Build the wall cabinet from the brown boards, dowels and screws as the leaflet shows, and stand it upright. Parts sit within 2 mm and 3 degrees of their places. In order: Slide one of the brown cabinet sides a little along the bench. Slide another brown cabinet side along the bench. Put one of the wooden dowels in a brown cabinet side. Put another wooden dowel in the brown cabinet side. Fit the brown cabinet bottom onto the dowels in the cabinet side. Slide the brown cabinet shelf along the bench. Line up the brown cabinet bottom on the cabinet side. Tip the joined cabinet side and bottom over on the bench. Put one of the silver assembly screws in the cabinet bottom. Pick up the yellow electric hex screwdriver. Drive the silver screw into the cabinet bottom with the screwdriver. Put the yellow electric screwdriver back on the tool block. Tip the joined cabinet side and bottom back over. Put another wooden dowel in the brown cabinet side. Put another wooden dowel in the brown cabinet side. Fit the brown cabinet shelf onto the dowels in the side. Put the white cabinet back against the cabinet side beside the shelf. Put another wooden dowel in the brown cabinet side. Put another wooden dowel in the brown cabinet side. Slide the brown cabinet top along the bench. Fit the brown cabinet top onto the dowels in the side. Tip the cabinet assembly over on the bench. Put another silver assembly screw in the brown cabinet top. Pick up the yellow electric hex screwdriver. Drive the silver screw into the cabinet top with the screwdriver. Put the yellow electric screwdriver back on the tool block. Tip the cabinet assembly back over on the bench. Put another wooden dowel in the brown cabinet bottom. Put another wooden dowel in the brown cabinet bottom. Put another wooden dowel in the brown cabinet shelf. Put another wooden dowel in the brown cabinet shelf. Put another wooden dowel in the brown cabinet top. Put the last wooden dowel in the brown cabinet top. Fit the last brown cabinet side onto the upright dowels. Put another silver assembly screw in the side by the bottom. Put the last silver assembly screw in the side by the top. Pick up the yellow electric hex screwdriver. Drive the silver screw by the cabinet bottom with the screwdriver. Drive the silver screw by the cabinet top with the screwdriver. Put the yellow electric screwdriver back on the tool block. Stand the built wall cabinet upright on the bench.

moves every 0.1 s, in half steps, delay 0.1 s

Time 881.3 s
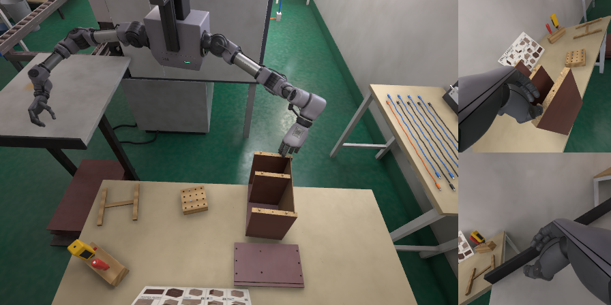C553 R275716464567550445436500423042t515518625i523576626m505576625r487576622l466576609e300662572 L567692403498600500559502581018t515468624i522435625m505434625r489459562l473462557e563675493

L489504485500500494500i500503500m500504500r500501504
L495512493
L496516499501500498500l500500501
L496520502
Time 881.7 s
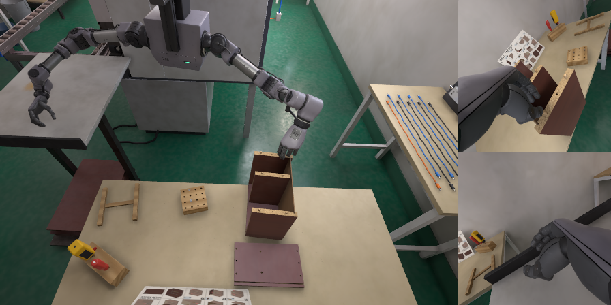C553 R275716464567550445436500423042t515518625i523576626m505576625r487576622l466576609e300662572 L566693401501600500559500581016t516469624i522438625m505438625r489460566l473463559e561676491

L496524502t499500501
L496526502
L495530503
L493534502
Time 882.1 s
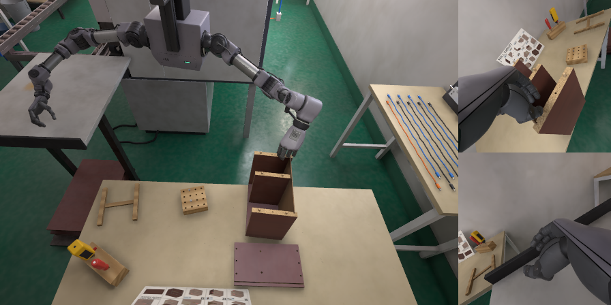C553 R275716464567550445436500423042t515518625i523576626m505576625r487576622l466576609e300662572 L566694401501600500559499581015t515468624i522438625m505438625r489460566l473463560e562677492

L493536502
L493540502
L492544504t500502501
L490544502
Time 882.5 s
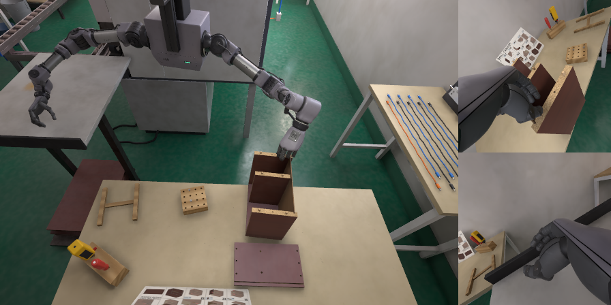C553 R275716464567549445436500423042t515518625i523576626m505576625r487576622l466576609e300663572 L566696401502600500558499581015t515468624i522438625m505438625r489460566l473463560e562677493

L490544502
hold
hold
hold
Lt500503501
